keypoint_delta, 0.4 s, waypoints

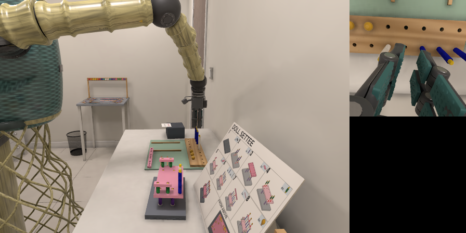R 122 342 1184, -1 100 0, 21 1 98, 20. Base. Camera 493, 0 25 97, 100 0 0

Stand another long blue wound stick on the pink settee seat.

R507518533501500502502499502 B500500500
